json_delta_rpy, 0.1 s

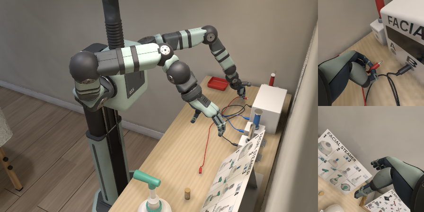R 530 -187 451, 0 0 -100, 100 0 0, 81, tips 13 -10 103, 18 89 104, 3 90 105, -11 90 102. L 490 554 51, 33 -13 -94, 5 -99 16, 1, tips 14 -29 90, 16 -47 92, 5 -38 53, -9 -36 47. Base. Camera 752 -859 1073, -40 68 -61, 88 48 -4

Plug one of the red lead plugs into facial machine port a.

{"left": {"position": {"x": 3.5, "y": 3.3, "z": -4.4}, "rotation": {"roll": 0.1, "pitch": 0.1, "yaw": -0.3}, "grip": 0.00}}
